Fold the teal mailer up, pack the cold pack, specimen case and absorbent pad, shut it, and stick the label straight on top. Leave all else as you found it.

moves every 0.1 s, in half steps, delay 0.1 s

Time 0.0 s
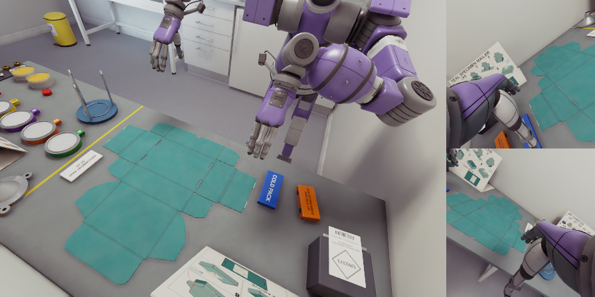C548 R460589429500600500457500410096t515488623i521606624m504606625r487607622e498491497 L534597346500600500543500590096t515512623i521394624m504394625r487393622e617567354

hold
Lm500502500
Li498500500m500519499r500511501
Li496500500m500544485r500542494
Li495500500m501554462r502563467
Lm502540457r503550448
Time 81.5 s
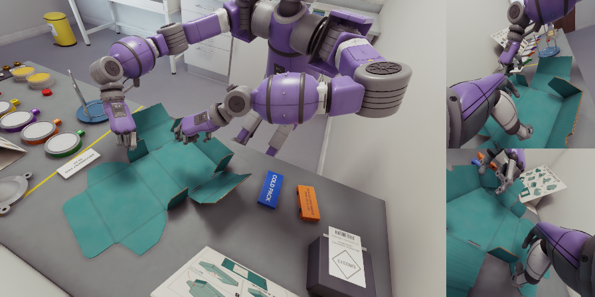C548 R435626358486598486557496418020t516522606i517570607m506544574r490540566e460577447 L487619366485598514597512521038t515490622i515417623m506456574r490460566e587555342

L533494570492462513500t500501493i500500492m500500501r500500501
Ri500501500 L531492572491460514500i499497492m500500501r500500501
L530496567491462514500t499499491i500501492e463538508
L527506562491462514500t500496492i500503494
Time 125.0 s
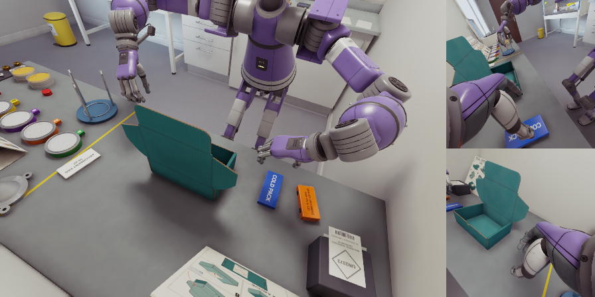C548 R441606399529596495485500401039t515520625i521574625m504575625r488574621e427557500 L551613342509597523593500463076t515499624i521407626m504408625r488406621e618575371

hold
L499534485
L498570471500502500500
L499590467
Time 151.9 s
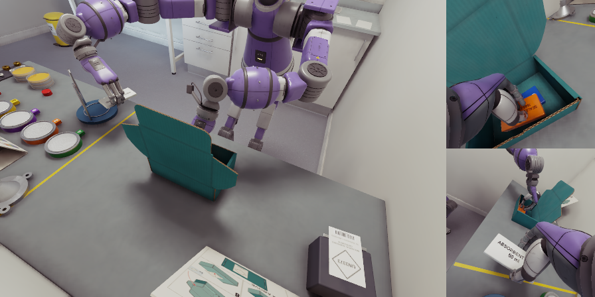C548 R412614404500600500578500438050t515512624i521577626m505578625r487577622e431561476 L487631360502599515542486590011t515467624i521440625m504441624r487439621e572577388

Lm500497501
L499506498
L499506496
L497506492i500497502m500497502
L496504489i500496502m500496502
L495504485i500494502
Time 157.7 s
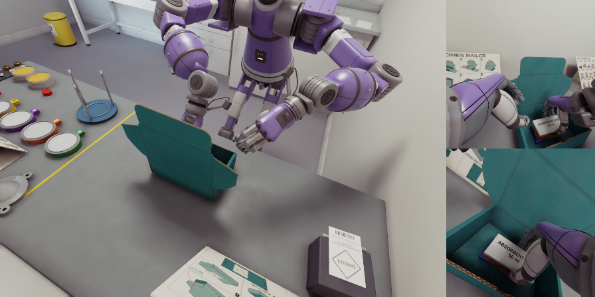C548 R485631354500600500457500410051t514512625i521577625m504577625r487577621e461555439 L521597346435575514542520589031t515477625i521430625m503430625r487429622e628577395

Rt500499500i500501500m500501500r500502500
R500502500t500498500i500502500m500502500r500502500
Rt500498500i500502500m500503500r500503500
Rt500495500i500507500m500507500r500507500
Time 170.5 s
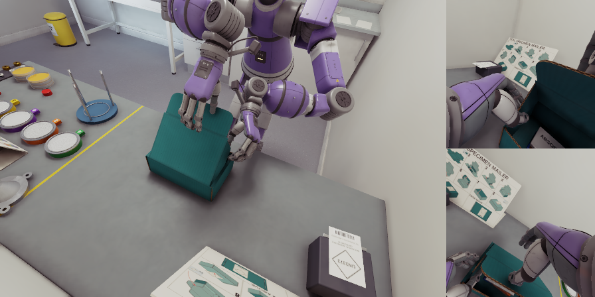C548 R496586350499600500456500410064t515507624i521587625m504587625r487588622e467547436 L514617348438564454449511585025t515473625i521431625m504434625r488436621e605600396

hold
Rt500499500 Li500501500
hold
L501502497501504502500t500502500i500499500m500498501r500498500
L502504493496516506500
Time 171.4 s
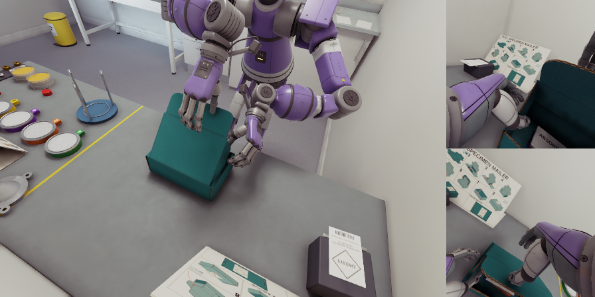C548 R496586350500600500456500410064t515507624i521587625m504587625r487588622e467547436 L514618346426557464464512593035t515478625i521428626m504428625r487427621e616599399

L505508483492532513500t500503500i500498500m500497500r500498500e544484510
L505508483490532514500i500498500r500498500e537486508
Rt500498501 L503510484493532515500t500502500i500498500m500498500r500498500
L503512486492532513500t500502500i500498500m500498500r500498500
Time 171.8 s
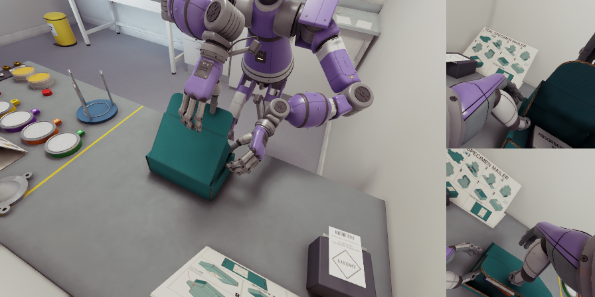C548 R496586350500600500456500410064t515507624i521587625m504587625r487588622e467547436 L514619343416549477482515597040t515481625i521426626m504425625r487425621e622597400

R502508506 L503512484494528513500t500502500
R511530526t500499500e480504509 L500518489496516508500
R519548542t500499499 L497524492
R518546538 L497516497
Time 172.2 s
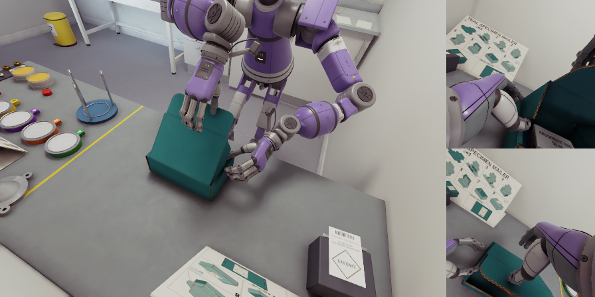C548 R498590353499600500456500410064t515507625i521587625m504587625r487588622e464548438 L515622341409541492500518598045t515484625i521424626m504423625r487423621e624599402

R513538523 L499510498500500500500
R507538512t500495500
R503542508500500500500t500494500 Lt497496499
R502542506494500502500 Lt496496499
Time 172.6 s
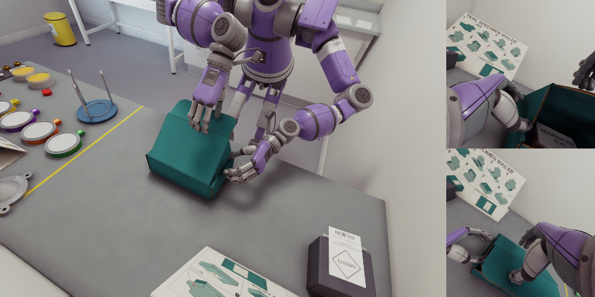C548 R500597357500600500456500410062t515510624i521587625m504587625r487588622e462552439 L515623341409541493500518598047t518486625i521424626m504423625r487423621e624599402

R503538503486500507500t500493500 Lt495495499
R500532500477500513500
R499528496471500515500 Lt494496500
R494526489476500511500t500498500
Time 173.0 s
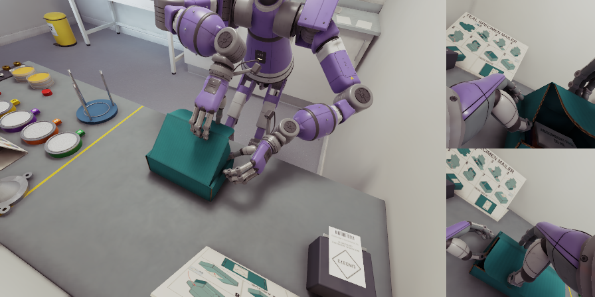C548 R500603358494599488456487411067t515504624i521587625m504587625r487588622e460555440 L514623341409541493500518598046t518484624i521424626m504423625r487423621e623600402

R492528484486500507500t500499500e503512497 Lt494496499
R490528478498500501500 Lt494496499
R489526474509500497500t499501500 Lt494496499
R485524471518500491500 Lt493496499
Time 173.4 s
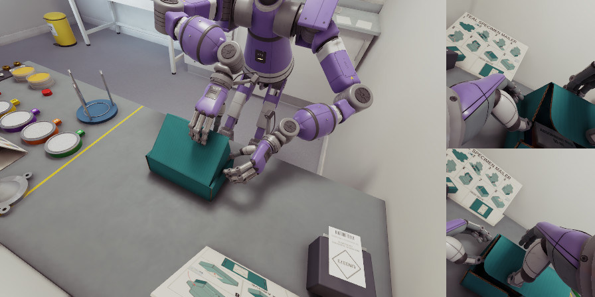C548 R499607355491598482456480412068t515504624i521587625m504587625r487588622e461557439 L514623341409541493500518598045t517483624i521424626m504423625r487423621e623599402

R486520473522500490500t500502500 L501502497
R492512484514500493500t500503500 L505492502
R498506494506500498500t500502500 L514486503t493497499
R499504498502500499500t500508501i500497500m500498500r500494500 L530486494
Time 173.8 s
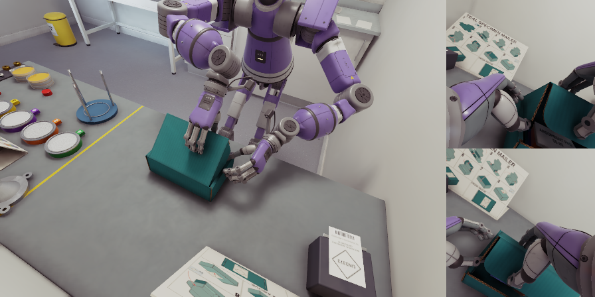C548 R497610351497600494456493411070t515502624i521587625m504587625r487588622e464558437 L514622341409541493500517598043t513482624i521424626m504423625r487423621e625598402

Rt500510501i500495500m500497500 L539488486t498498500
L529496487
Rt499508500r500499500 L511500494t502500500
Lt504503501
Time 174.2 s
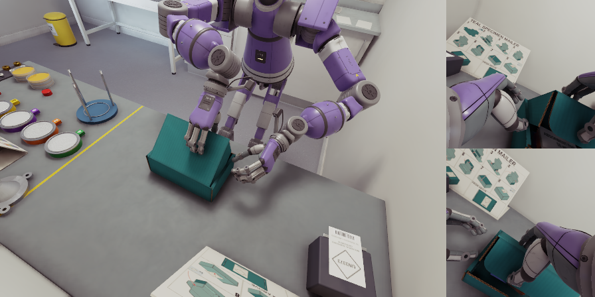C548 R497610351497600494456493411067t516505625i521586625m504587625r487583622e464558437 L520620340409541492500518598041t510480624i521424626m504423625r487423621e628596403

Lt504503501
Lt503502500
hold
Rt498507500m500497500
hold
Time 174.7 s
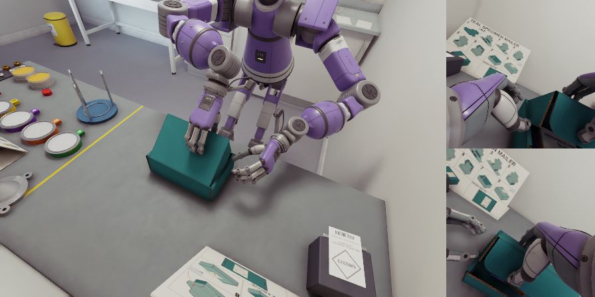C548 R497610351497600494456493411066t515505624i521586625m504587625r487583622e464558437 L520620339409541492500518598045t515483624i521424626m504423625r487423621e628596403

hold
R495508493509502497500 L538482495t500499500i500501500m500501500r500501500
R494514489514502493500 L577464489t500497500i500502500m500503500r500502500
R495522493506502498500r501499500 L599456485t500496500i500503500m500501500
R501532502491502505500m500499500r500499500 L593464485499500498500t500498500m500502500
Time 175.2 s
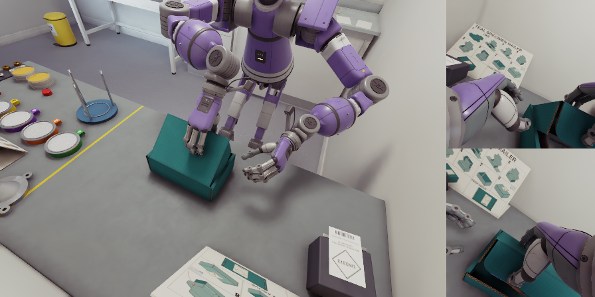C548 R497611350499600498455497411065t514504624i521583625m504586625r487583622e465559436 L533615338409541492500518598040t515481624i521426626m504425625r487425621e637589406

R500536506484500508500t500506500i500501500 L582474481492494490500t500498500i500503500r500501500
R502536510484500508500t501505500 L575484477483488483500t500493499i500505499m500503499r500502500e539460520
R504532511489500506500t501504500i500502500 L567494474478486476500t500499500i500502500m500501500
R504526511495500504500t500503500m500499500e495506504 L562498471478484474500t500495499i500504499m500502499r500502500
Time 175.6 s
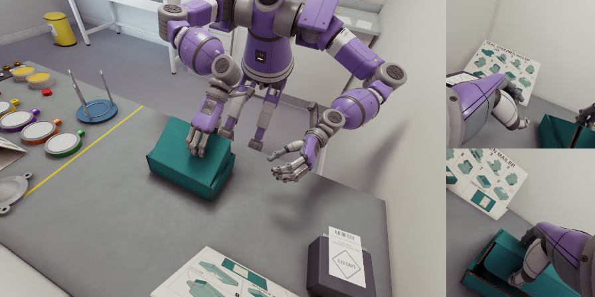C548 R498616352493599485455484412068t514503624i521585625m504587625r487583622e463562438 L549611333415549482495528596032t515476624i521430625m504427625r487427621e646581410

R504524511500500500500t500506501i500500501e498504501 L560504472478484474500t500501500i500499500m500501500
R504520511506502498500t500506500i500498500m500497500 L560504472476484475500i500499500m500502500r500502500
R504516511516502492500t500503500i500499500m500498500r500499500 L560504472476484475500t500499500i500501500m500500501
R504508511527500486500t500498500i500501500m500501500r500502500 L557504471476484475500t500500501i500501500m500501500
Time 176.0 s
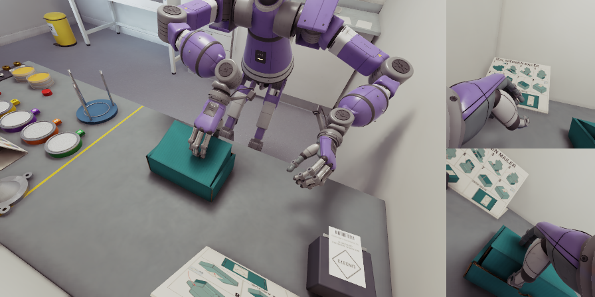C548 R499618354493599487455486412069t514504624i521587625m504590625r487583622e462562438 L562612327428559463491545589032t515476624i521430625m504429625r487429621e650578413

R504506511532500484500t500495500i500502500m500501500r500503500 L557506471476482475500t500498500r500501500
R505504509531500485500t500498500i500499500m500498500r500501500 L558504472477484477500t500494499i500504499m500503499r500502500
R505504509525500487500t500499500i500499500m500498500r500501500 L560506472476484475500t500499500i500499500m499500500
R505508509521500488500t500497500i500503500m500501500r500503500 L558506472478484474500t500496500i500502500m500501500r500502500
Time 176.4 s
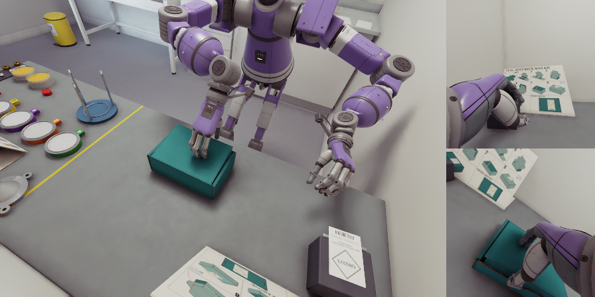C548 R500619357503600507455507411074t514501624i521588625m504592624r487585622e464562437 L575613320444563445491561579026t515472624i521433625m504430625r487430621e651578415

R503512508514500493500i500509500m500504501r500510500 L557506471478482474500t500502501i500499501m500501501
R502518506509500497500t501499500i500509500m500503501 L557506471476482475500t500499500m500501500r500501500
R501522504i500504500 L553510470476482475500t500494498i500504499m500503499
R501524502500500500500i500499500 L543516467476484475500t499500500i500501500m500501500r500502500e489516493
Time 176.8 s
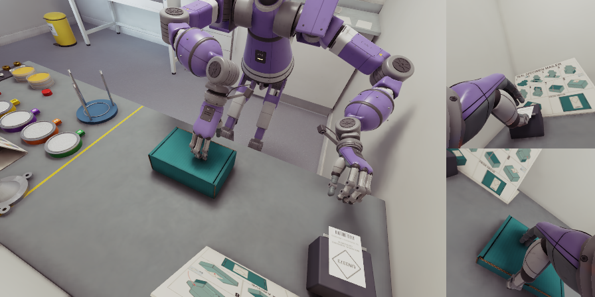C548 R501621358506599512455514412083t515499624i521597625m504596625r487595622e465563436 L587614314463561430495574567024t515471624i521433625m504432625r487432621e651579416

R501520502m500500501 L526524461476484475500t500497500i500502500m500501500
R499512503 L506534457476484475500t500502501
R484480504504496499500i500498501m500500502e488482507 L492546454478482474500t501500500
R463448505502492499500i500497501e472466517 L484548455478482476500t501495499i500504499m500502500
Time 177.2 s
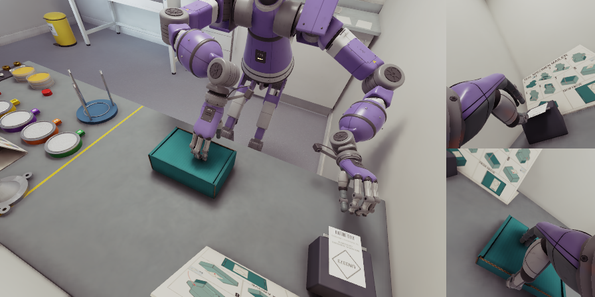C548 R500620359505599511456512411082t515499624i521595625m504596625r487595622e464562437 L591620305483553417502585553022t515470624i521435625m504432625r487434621e644589411

R431436504494482500500i500499500e445468537 L486528473486490486500t500501500i501500500m500499500
R404450505487474500500m500499499e428482554 L493510492494496494500t500496499i500502499m500501500
R389464506486468503500 L500500500t499504501i500498501m500501501
R389466504486466503500
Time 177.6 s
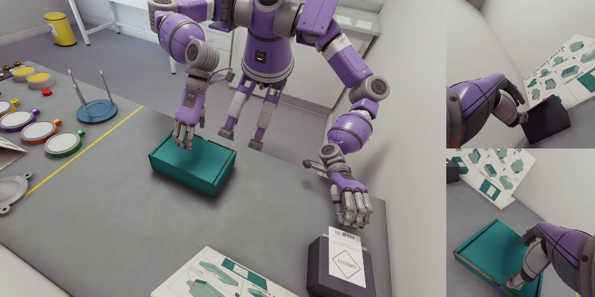C548 R482610359503600504471505404081t515499624i521594625m504595625r487595622e451558447 L589623301490548413506588547018t515468623i521436625m504433625r487434621e638594409

R391470504486468503500 Lm500501500
R389470504484468504500
R389468504484468504500e458502556
R395470504484470504500e468502546
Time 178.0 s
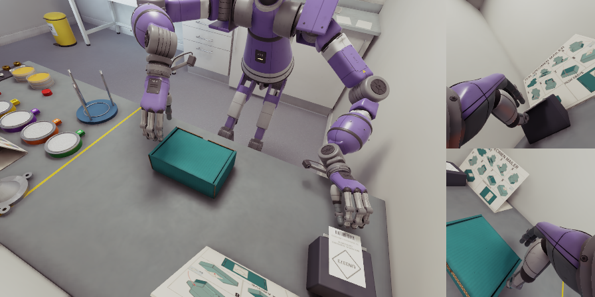C548 R460603360501600494494494400081t515499624i521594625m504595625r487595622e440559459 L589624301490548413506588548022t515472624i521435626m504434625r487434621e638594409

R432482501490480502500
R475494501
hold
hold
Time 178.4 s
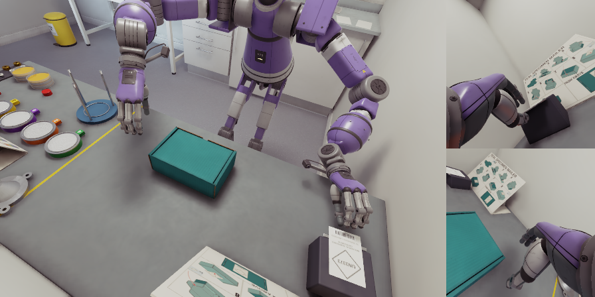C548 R451601360501599490503490401081t515499624i521594625m504595625r487595622e438559463 L589624301490548413506588548022t515472624i521435626m504434625r487434621e638594409

hold
hold
R502502499
R500504500
hold
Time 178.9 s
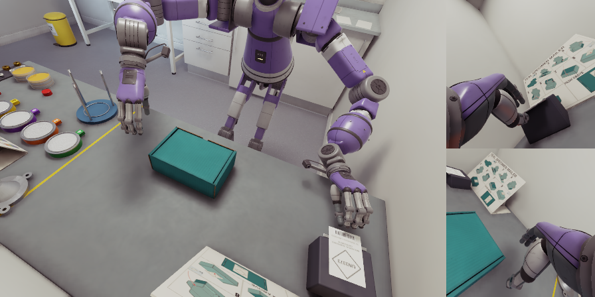C548 R451601360501599490503490401081t515499624i521594625m504595625r487595622e438559462 L589624301490548413506588548022t515472624i521435626m504434625r487434621e638594409

hold
hold
Rt500503500i500498500m500497500r500498500 L493502481
Rt500505500i500497500m500498500r500495500 L484504461500498500500
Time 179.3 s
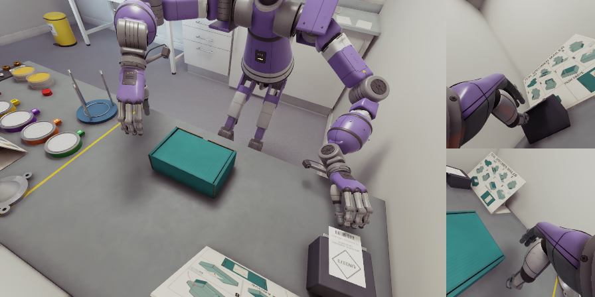C548 R451601360500599490503490401079t515499624i521594625m504594625r487595622e438559463 L589624300490548413506588548022t515472624i521435626m504434625r487434621e637595409

R502500499t500502500m500498500r500499500 L482504456
R502500499500498500500t500505500i500494500m500495500r500496500 L487502464t500497500i500503500m500503500r500502500
Rt500505500r500496500 L495500481t500496499i500503499m500501500r500503500
R501500502t500505500i500494500m500495500 Lt501492498i500505498m500502499r500506500
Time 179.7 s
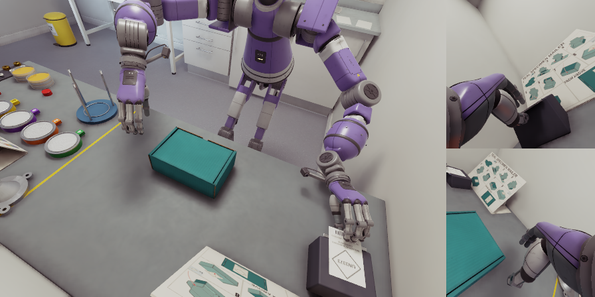C548 R451601360501599490503490401068t515505624i521588625m504589625r487589622e438559463 L586625293491548413505588548018t515470624i521437625m504436625r487435621e630598405

Rt500505500i500496500m500495500r500495500 L501502502t500497500i500503500m500504500r500503500
R501500502m500499500r500493500 L499502504t500499500i500501500m500501500r500505500
R501500502t500502500i500498500m500498500r500499500 L499502504t500503501i500499501m500500501r500501500
Rt500505500i500495500m500495500r500496500 L501502504t500498500i500504500m500504500r500504500
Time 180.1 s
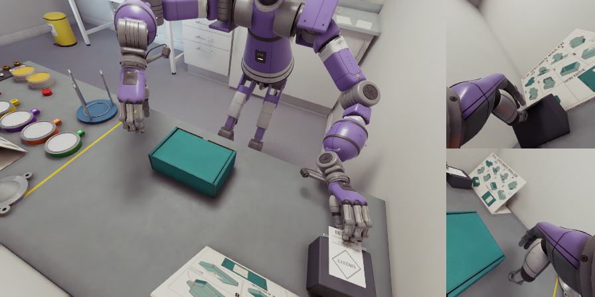C548 R451601360501599490504490401060t515510624i521584625m504586625r487583622e438560463 L586625293491548413505588548013t515467624i521439625m504438625r487440621e630598405

Ri500495500m500495500r500495500 Lr500504500
R501500502500498500500t500504500i500495500m500495500r500495500 L501502502t500497500i500505500m500505500r500504500
Rt500504500i500495500m500495500r500495500 L499502503t500497500i500505500m500505500r500505500
R501500502t500504500i500495500m500495500r500495500 L499498503i500505500m500505500r500505500
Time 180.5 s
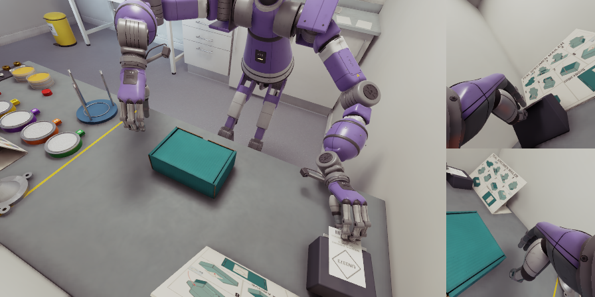C548 R451601361501599490504490401050t515514624i521578625m504580625r487579622e438560463 L586625294491548413505588548006t515464624i521444625m504443625r487444621e631598406

Rt500504500i500495500m500495500r500495500 L500488500t500497501i500505500m500505500
Rt500504500i500496500m500495500r500494500 L500476500t500497501i500501500m500504500
R501500502t500504500i500496500m500495500 L500464500t500497499i500502499m500501499r500504500
Rt500504500i500496500m500495500r500495500 L500458500t500492496i500504497m500501498r501501500
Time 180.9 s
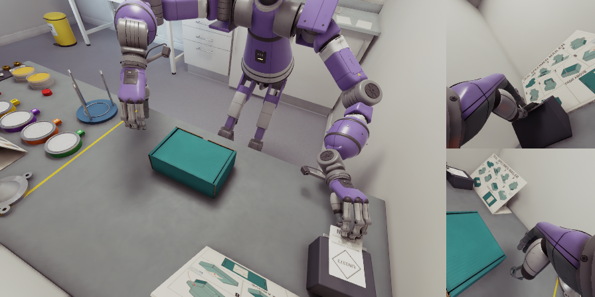C548 R452601361501599490504490401037t515520624i521571625m504573625r487571622e438560463 L586621294491548413505588548000t516462625i521448625m504448626r487449622e632596406

Rt500504500i500496500m500495500 L501454504t501489495i499506497m500502498r501502499
R501498502500498500500t500504500i500496500m500495500r500495500 L503450508r500502499
Rt499504500i500496500m500495500 L504442511i499506498m500503499r500501500e529466502
R501500502t499504500i500496500m500495500r500495500 L505438515e531460504
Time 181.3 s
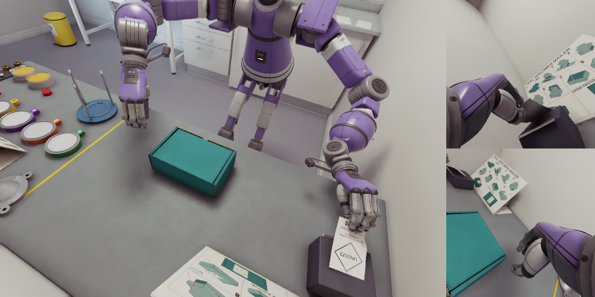C548 R452601361501599490505490401027t515524624i521566625m504566625r487566622e438560463 L586611295491548413505588548000t515460623i520449624m504448625r488452621e637591406

Rt500505500i500496500m500496500 L507432519
Rt500505500i500497500 L507432519r500501500
Rt500505500 L505454513
Rt500503499i500498500m500499500 L501484504
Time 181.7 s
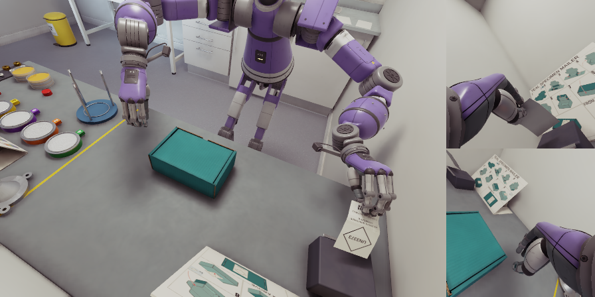C548 R452601361501599490505490401017t515530624i521562625m504562625r487563622e437560464 L588598299491548413505588548000t515460623i520449625m504448625r488452621e643584408

Rt500501500i500499500
R500500500t500503500i500499500
Rt501507498i500497499m500498499
Rt500500501i500501500m500501500
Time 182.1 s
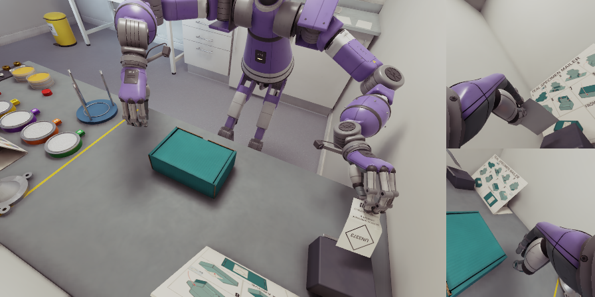C548 R452601361501599490505490401012t515534624i521560625m504561625r487563622e437560464 L588598299491548413505588548000t515460623i520449625m504448625r488452621e643584408

Rt500498500i500501500m500501500
R500498500t499496501
hold
hold
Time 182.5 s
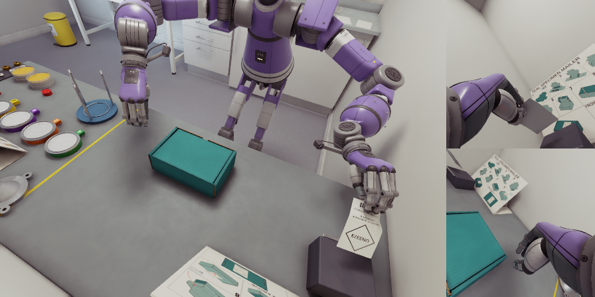C548 R452601361501599490505490401015t515532624i521561625m504562625r487563622e437560464 L588598299491548413505588548000t515460623i520449625m504448625r488452621e643584408

hold
L460498523500502500500t500492498i500507498m501503499r500501500
L421498546498504501500
L400498560498506501500e477520489
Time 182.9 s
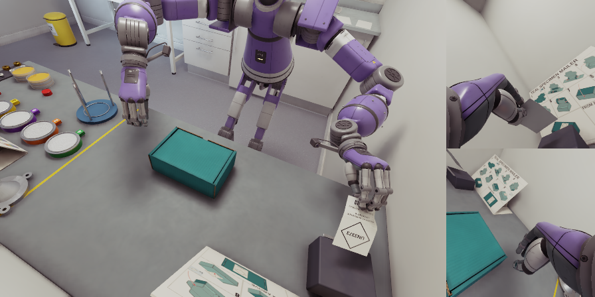C548 R452601361501599490505490401015t515532624i521561625m504562625r487563622e437560464 L583598302490548413506588547000t515461624i521450625m504448625r488453621e642584408

L400498560498504501500t501490496i500507497m500504498e472522487
L399498560498504501500e464528483
L398500558498506501500e458534483
L402498557498506501500e453534483
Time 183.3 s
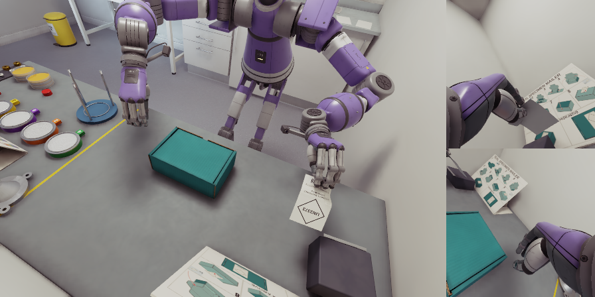C548 R452601361501599490505490401015t515532624i521561625m504562625r487563622e437560464 L560598315486546412507589546000t515461624i522450625m504449625r488453621e635591404

L398498558496506501500e445536484
L400502560497506499500e440538486
R502502499 L400502558497506499500e436538487
R514506493500502500500 L403506556498506501500e430538489
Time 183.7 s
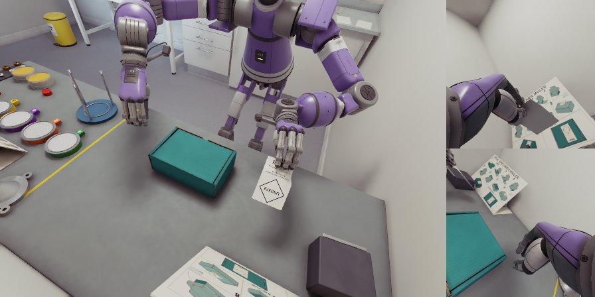C548 R452601361501599490505490401015t515532624i521561625m504562625r487563622e437560464 L539597327483545412509589544000t515461624i522450625m504449625r488453621e622599401

R531508485501504497500t500501500i500501500r500499500 L402508557e424538491
R541510479501504497500i500500501m500499500 L404510558498504501500e422536496
R541512479501504497500i500501500m500501500 L403512556496506501500e420534502
R541512479501504497500t500505499i500498499m500499500 L402514557496506501500e417532505
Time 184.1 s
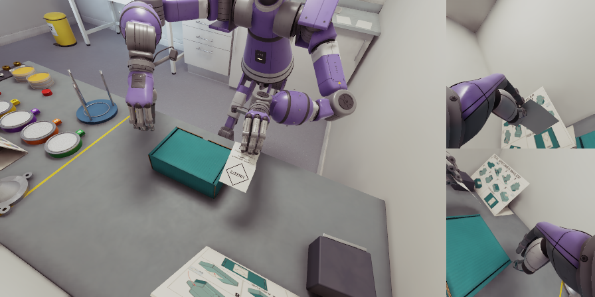C548 R459603358502600491503491400014t515532624i521562626m504562625r487562622e440560459 L519599339480543412509590542000t515461624i522450625m504449625r488453621e607606400

R542512481501506497500t500501500i500499500m500501500r500499500 L400514558498506501500e412528509
R544512480501506497500m500499500 L400514560498506501500e410524511
R541510479499506498500m500499500 L404514558e412520515
R539512479499504498500i500499500 L418520549497504499500
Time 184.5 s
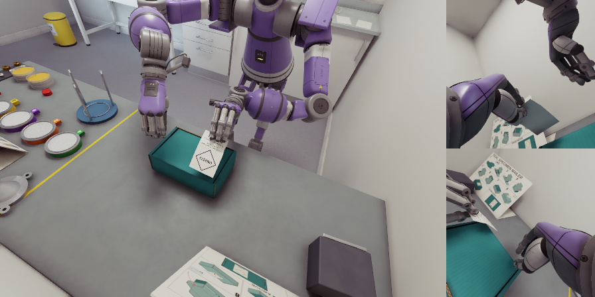C548 R468605353503600491498491400012t515534624i521561626m504561625r487561622e444560454 L498602351477542412510591540000t515461624i522450625m504449625r488453621e588611403

R541512479501504497500 L433526539
R543512478501504497500 L463538526500504500500
R541512479501506496500m500501500 L489546517503502501500
R542512481m500499500 L508550516506502498500
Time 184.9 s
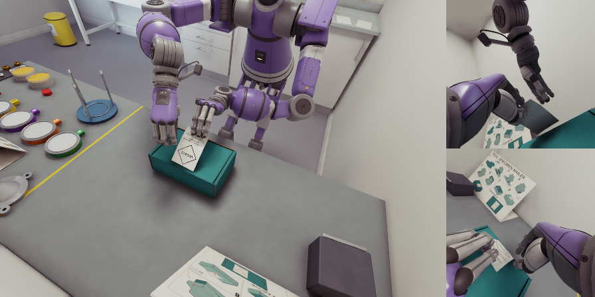C548 R476607349505600492495492400012t515534624i521560625m504561625r487561622e449562448 L489609357475541412511591540000t515461624i522450625m504449625r488453621e580615407

R542512481501504497500r500499500e527498475 L513546525508500497500e513514512
R541512479501506497500 L514546527508500497500e513514512
R539508479 L511542524e509514514
R525508487 L507530514
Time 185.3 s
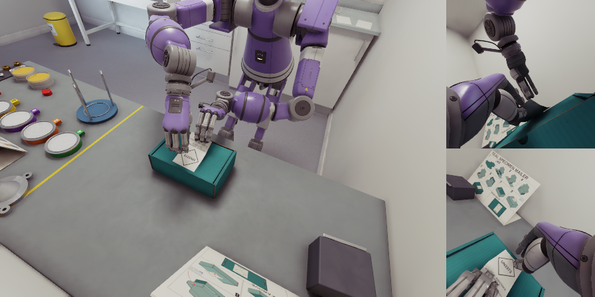C548 R484610345507599492491493401011t515534624i521560625m504560625r487560622e454562444 L492617362476545414513589543000t515461624i522450625m504449625r488453621e582617409

L502514506
L500502500t501490497i499507497r500502499
hold
R501506502 Lt501486495i498509496m500504498r501503499
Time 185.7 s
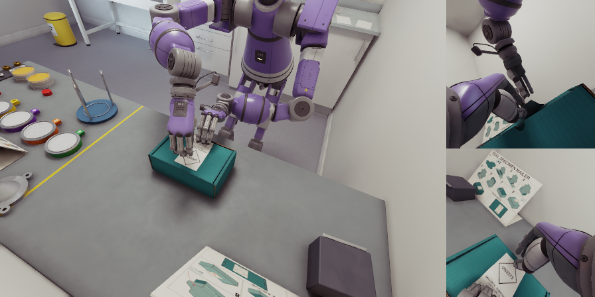C548 R486610344507599492491493401011t515534624i521560625m504560625r487560622e456562442 L492620363476545414513589543000t516461624i522450625m504450624r487453621e583619411

R501536502500502500500 Lt503474488i498516492m501508496r501504498
R501568502 Lt505464480i498522488m501511494r501505497
R500566500 Lt505464480i499523487
R500544500
